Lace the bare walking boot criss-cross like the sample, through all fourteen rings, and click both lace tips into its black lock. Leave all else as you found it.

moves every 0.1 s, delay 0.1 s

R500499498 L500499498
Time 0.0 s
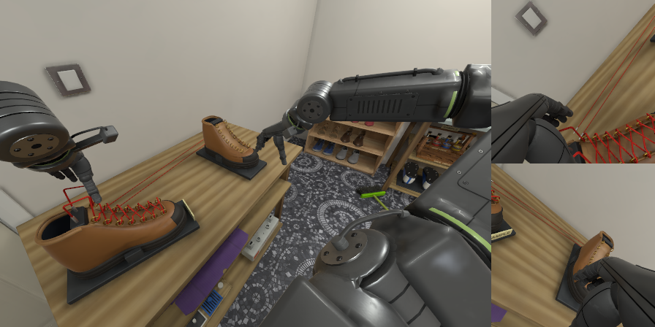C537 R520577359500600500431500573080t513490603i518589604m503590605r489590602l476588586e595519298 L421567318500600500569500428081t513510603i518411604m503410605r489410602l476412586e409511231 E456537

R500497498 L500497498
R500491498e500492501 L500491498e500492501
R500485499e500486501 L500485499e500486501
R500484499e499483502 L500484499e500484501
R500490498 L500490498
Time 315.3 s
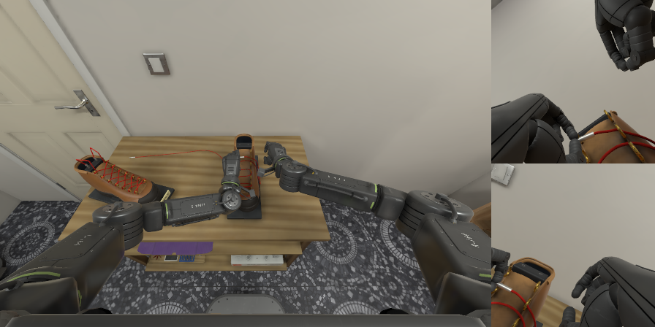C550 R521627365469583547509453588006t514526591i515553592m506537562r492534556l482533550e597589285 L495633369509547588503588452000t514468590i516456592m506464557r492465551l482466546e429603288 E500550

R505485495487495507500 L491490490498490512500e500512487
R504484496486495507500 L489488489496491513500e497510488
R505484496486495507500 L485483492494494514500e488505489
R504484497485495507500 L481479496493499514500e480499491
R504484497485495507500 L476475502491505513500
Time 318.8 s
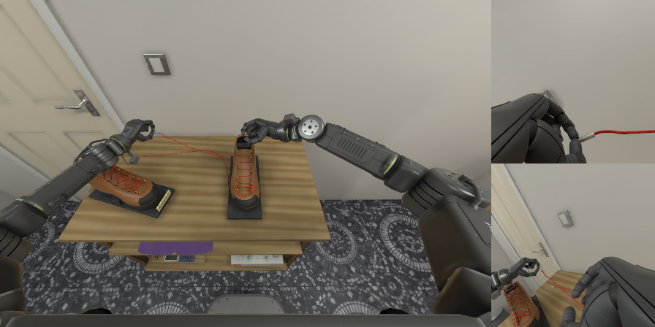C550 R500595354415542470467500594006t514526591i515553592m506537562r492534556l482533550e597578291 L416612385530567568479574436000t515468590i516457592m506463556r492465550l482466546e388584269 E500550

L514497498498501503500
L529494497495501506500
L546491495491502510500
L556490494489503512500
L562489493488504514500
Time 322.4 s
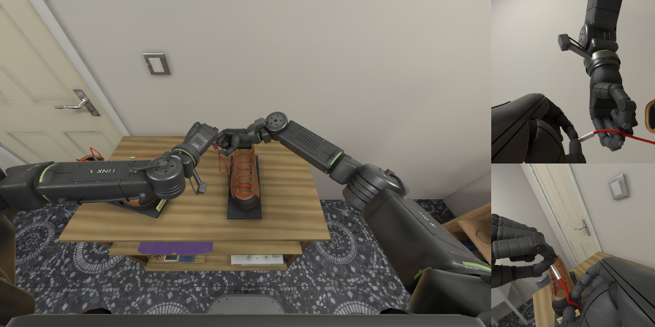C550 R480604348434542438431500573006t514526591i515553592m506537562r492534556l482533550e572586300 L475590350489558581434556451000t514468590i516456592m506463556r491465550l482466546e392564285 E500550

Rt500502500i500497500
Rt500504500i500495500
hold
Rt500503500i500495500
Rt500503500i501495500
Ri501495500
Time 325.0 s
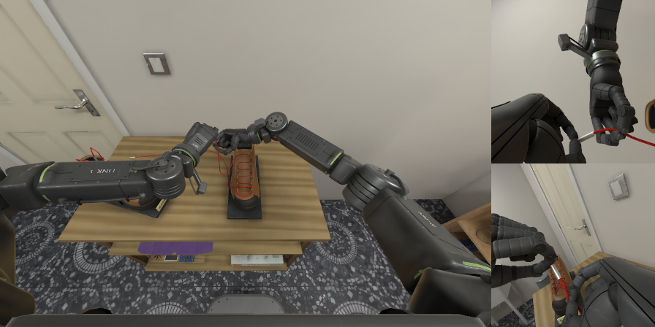C550 R480604348434542438431500573000t514534590i519542592m506537554r491535548l482534544e572586300 L475590350489558581434556451000t514468590i516456592m506463556r491465550l482466546e392564285 E500550

Lt500499499i500501499
Lt500501500i500499500r500500499
Lr500500499
Lt500502500i500498500
Lt500505500i499493500m500500502r500500502l500500501
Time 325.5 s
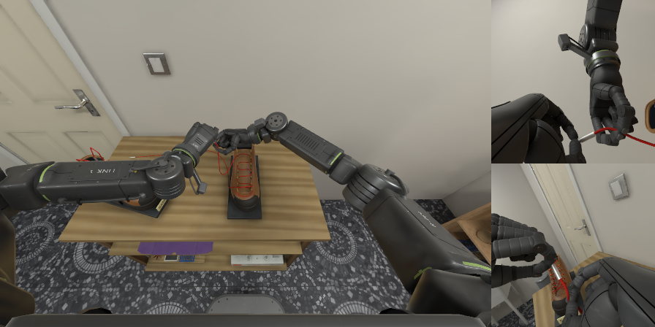C550 R480604348434542438431500573000t514534590i519542592m506537554r491535548l482534544e572586300 L475590350489558581434556451000t514469590i516456592m506463557r491465550l482466546e392564285 E500550

Lt500506500i499492500r500501503l500500502
Ri498495497 Lt500503500m500501504r500501504l500500502
Lt500501500m499501504l500500502
hold
Lr500500502l500500501
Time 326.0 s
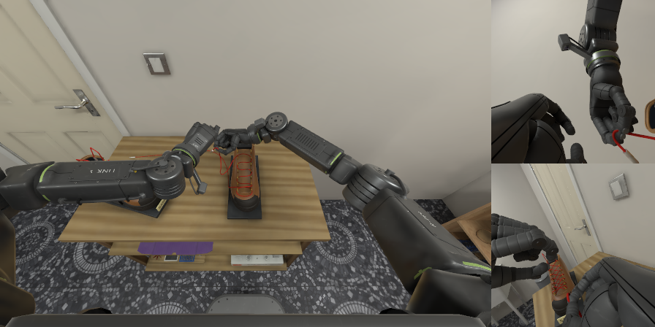C550 R480604348434542438431500573000t513534590i516542592m506537554r491535548l482534544e572586300 L475590350489558581434556451005t514474590i515447592m505464561r491466554l482467548e392564285 E500550

Ll500500501
hold
hold
hold
L500498497
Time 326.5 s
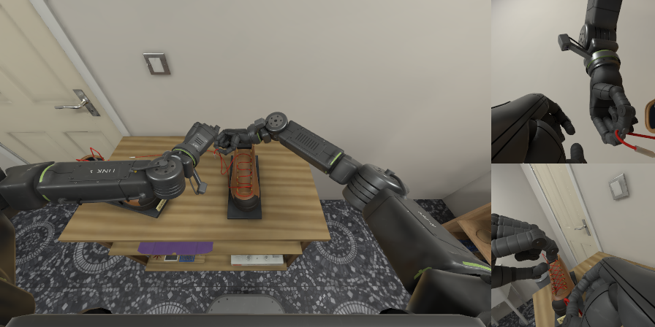C550 R480604348434542438431500573000t513534590i516542592m506537554r491535548l482534544e572586300 L475590350489558581434556451006t514474590i515447592m505464562r492466556l481467549e392564285 E500550

L499496494
R501499499502498498500 L499495491500501501500
R501498499505495496500 L499494489501501502500
R501496499508492494500e492485509 L500496488502502504500
R501496499510490493500 L501500488503502507500
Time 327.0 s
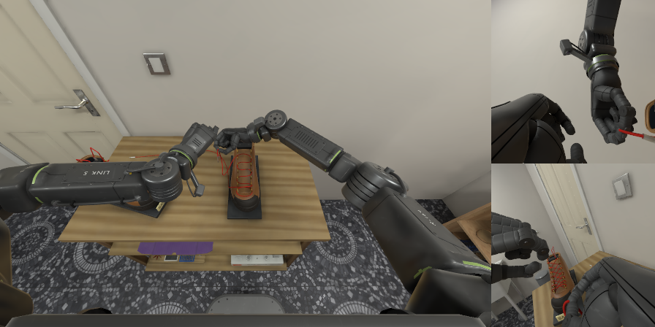C550 R480604348438546437429499570000t513534590i516542592m506537554r491535548l482534544e571585300 L474588348489557581433556452006t514474590i515447592m505464562r492466556l481467549e391563284 E500550

R501495499512489491500 L504506489504504511500
R501496499513487490500 L507511490506505515500
R501496499514487490500 L509514490507506517500
R501495499514487490500 L509515490507506518500
R501495499514487490500 L510516490507506518500
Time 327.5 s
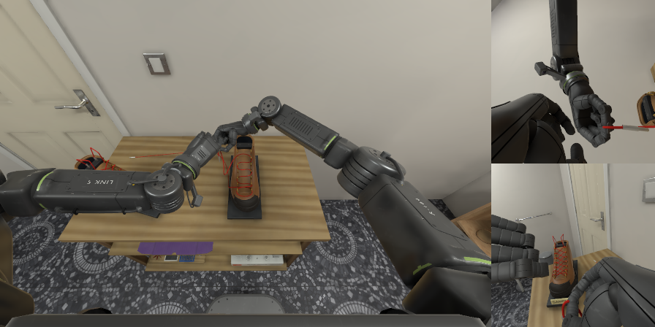C550 R481603348457566438417498556000t513534590i516542592m506537554r491535548l482534544e567577305 L476592343484548587420545461006t514474590i515447592m505464562r492466556l481467549e391564285 E500550

R501495498514486489500 L510516490507506518500e509503509
R501495498514486489500 L509516491507506518500
R501496498514487490500e486479508 L509516491507506519500
R501496498513487490500e488476506 L509515493507507519500
R501496498513487490500e489474505 L509514495507507518500
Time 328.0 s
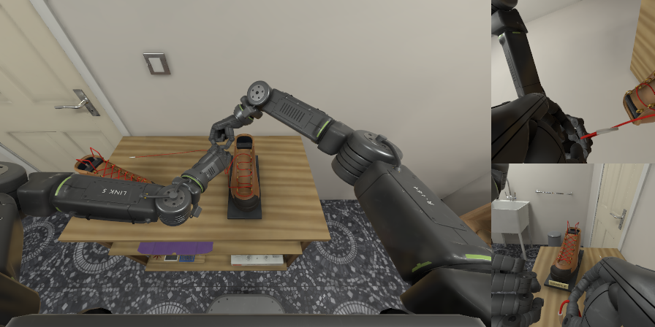C550 R482602348481583447407503537000t513534590i516542592m506537554r491535548l482534544e562569308 L480599340481532593407523473006t514474590i515447592m505464562r492466556l481467549e395566288 E500550

R501495498514487490500e488477505 L508512499507506517500
R501495498514487490500e488477504 L506510502506505515500
R501496498513488490500e488480503 L505507504504504513500
R501497498512489491500e491483501 L503504503503503509500
R501498498509491493500 L502503502502502505500
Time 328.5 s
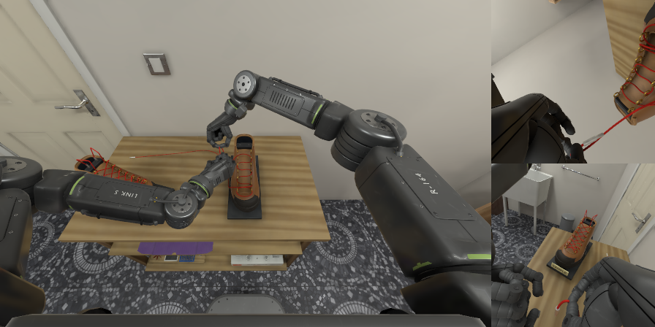C550 R482601348504593464403512520000t513534590i516542592m506537554r491535548l482534544e558558310 L483604341483519597402502482006t514474590i515447592m505464562r492466556l481467549e398566291 E500550

R501498497507493495500 L502500500501501502500
hold
L501499499
hold
R501499499
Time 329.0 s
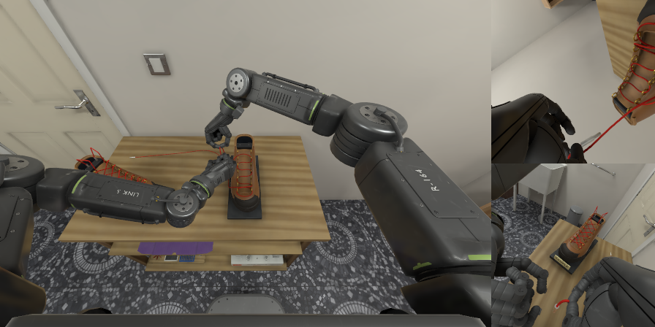C550 R483601348513595472402517513000t513534590i516542592m506537554r491535548l482534544e556555310 L483604341484517597401500484006t514474590i515447592m505464562r492466556l481467549e399566292 E500550

hold
hold
hold
hold
L501499501499500500500
